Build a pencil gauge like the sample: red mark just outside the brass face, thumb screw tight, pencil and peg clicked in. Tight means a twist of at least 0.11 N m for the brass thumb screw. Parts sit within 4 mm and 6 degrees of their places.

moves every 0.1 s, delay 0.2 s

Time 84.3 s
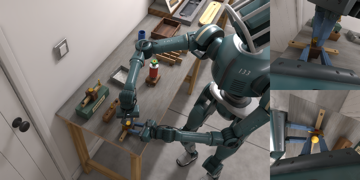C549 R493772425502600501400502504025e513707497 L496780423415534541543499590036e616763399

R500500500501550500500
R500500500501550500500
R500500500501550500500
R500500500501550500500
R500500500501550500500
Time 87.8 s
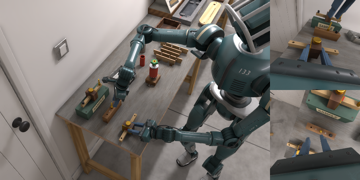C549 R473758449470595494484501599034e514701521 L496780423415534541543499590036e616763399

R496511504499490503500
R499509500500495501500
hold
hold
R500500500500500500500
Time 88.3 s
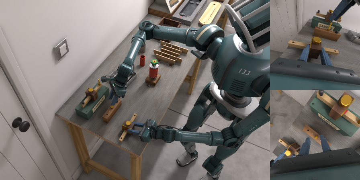C549 R469762453466593486463500593034e517702530 L496780423415534541543499590036e616763399

R499501500
R498506500499500499500
R497512500
R497515500
R499516500
R500515500
R499513500
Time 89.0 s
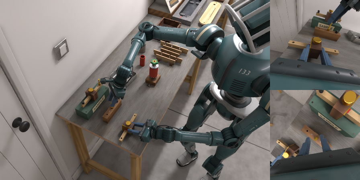C549 R468766454467593485463501593034e517703530 L496780423415534541543499590036e616763399

R500508500500500499500
hold
hold
R500500500500500500466
hold
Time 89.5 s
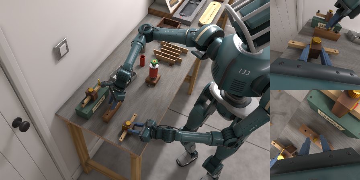C549 R469772454467593485463502593034e517705529 L496780423415534541543499590036e616763399

hold
hold
hold
hold
R499499500
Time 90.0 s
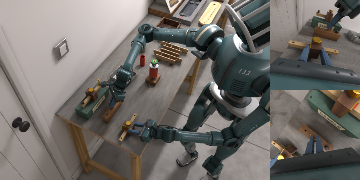C549 R469772454467593485463502593007e517705529 L496780423415534541543499590036e616763399

R499491500
R500483500
R500477499500499500500
R501475495
R507479479500497500500
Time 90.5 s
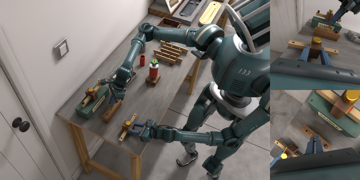C549 R469767454467593485463502593006e517704530 L496780423415534541543499590036e616763399

R513486461500496500500
R516492449500495500500e489496462
R517497445500494500500
R518498444500494501500
R518500445500495500500
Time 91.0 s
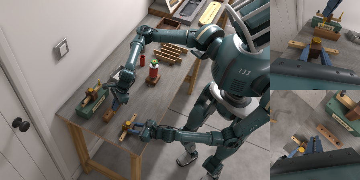C549 R474758436468593483456502590006e514701520 L496780423415534541543499590036e616763399

R516505449500495500500
R514512457500495500500
R509517474499496500500
R503518489
R500512498500499500500
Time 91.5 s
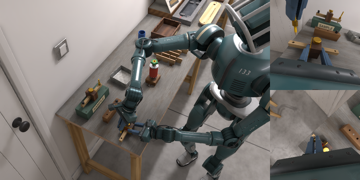C549 R483761409470593480447501585006e512703495 L496780423415534541543499590036e616762399

hold
hold
R499503500502500501500
R498506500503500501500
R499508499503500500500
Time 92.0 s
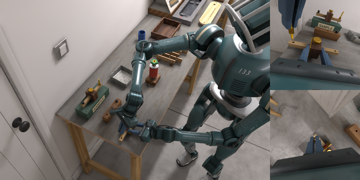C549 R484765408470593480446501584006e513706493 L496780423415534541543499590036e616762399

R500510499
R500511500
R500511500
R500511500
R499510500
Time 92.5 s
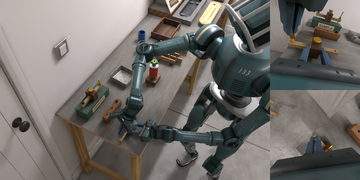C549 R483770407470594483446498584006e514707490 L496780423415534541543499590036e616762399

R499506500
hold
hold
R501503500
R500507500
R500508500 L500501499499500500500
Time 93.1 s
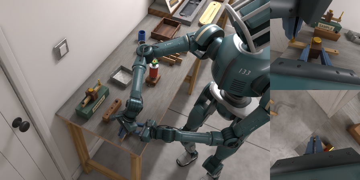C549 R483774407470594483446498584006e514709490 L496780423415534541543499590036e616762399

R500508500 L500501499498500501500
R500511501 L500501499497500501500
R500514501 L500501500496500501500
R500514501
hold
